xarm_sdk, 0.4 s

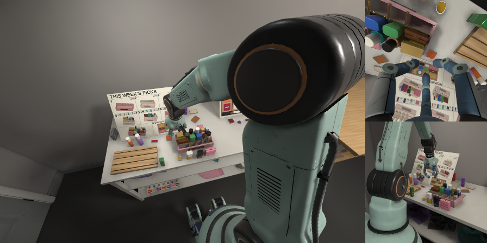R 442 135 145, 19 3 -98, 17 98 6, 34, tips 0 -25 146, 21 12 146, -21 13 146. Base. Camera 49 191 693, 62 -16 -77, -25 -97 0
arm.set_servo_cartesian([442.2, 135.2, 145.2, 176.5, 10.3, 169.6])
arm.set_gripper_position(200)
arm.move_thumb(0.0, -24.6, 146.2)
arm.move_index(21.4, 12.5, 146.4)
arm.move_middle(-21.5, 12.5, 146.3)
base.move(0.0, 0.0, 0.0)

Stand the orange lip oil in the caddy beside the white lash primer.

arm.set_servo_cartesian([460.5, 227.6, 146.6, 180.8, 7.4, 197.5])
arm.set_gripper_position(201)
arm.move_thumb(0.0, -24.7, 146.2)
arm.move_index(21.6, 12.8, 146.4)
arm.move_middle(-21.4, 12.4, 146.3)
